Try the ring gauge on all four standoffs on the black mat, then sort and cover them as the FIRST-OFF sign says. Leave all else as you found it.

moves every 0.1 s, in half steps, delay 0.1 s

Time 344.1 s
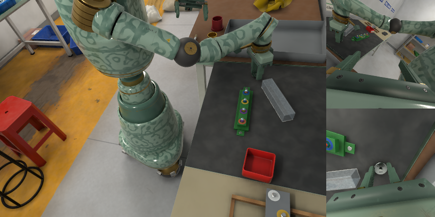C548 R566671431500600500479500598034e499611404 L509623479496528404405469494110e486598599

R498498501
hold
R498500501500500500513
hold
R500498500
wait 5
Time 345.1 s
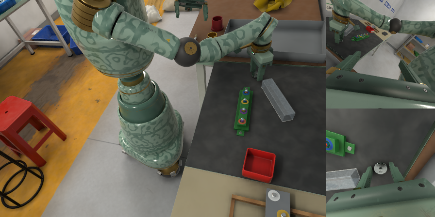C548 R566671431500600500479500598047e499611404 L509623479496528404405469494110e486598599

R497480499
R498458497
R492442482501500497500
R482436462500500493500
R472442440503500489500
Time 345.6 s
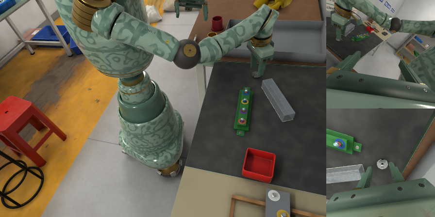C548 R566664430501600500479500598047e499610400 L509623479496528404405469494110e486598599

R467452422504500486480
R461466412504500486500
R460474410504500486500
R459484408503502485500
R459490408504502484500
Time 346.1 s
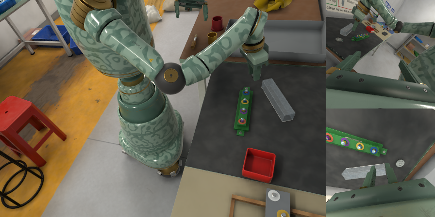C548 R556651407515599503479500598027e486612376 L509623479496528404405469494110e486598599

R459496408504500484500
R458502407503500485500
R459512408503500485500
R462518414503500485500e412496456
R468524428502500487500
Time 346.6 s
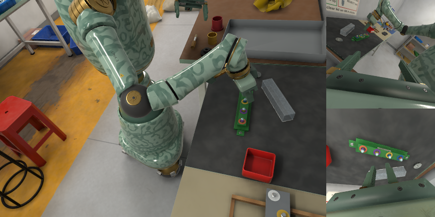C548 R546652385529595506480500598027e462611356 L509623479496528404405469494110e486598599

R477528449501500490500
R487528470
R494524485501500497500
R497514495
hold
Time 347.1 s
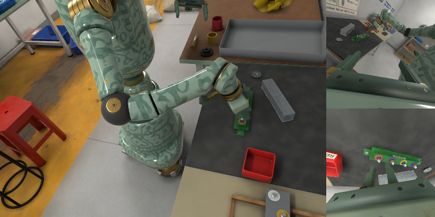C548 R541659372537593508480500598027e450611352 L509623479496528404405469494110e486598599

hold
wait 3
R500504500
R500510500500498500496
R500514500
R500516500
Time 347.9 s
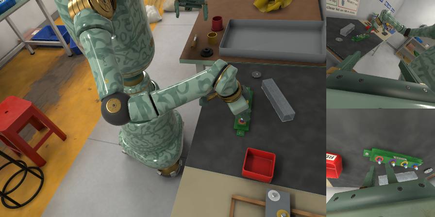C548 R540660372537593508480500598027e449611352 L509623479496528404405469494110e486598599

R500516500
R500514500
R497508499
R497504499
hold
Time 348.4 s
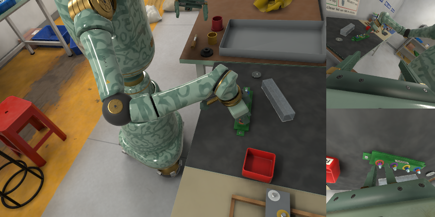C548 R541665372537593508479500598023e449613353 L509623479496528404405469494110e486598599

hold
R500500500500500500496
hold
hold
R500498500500500500487
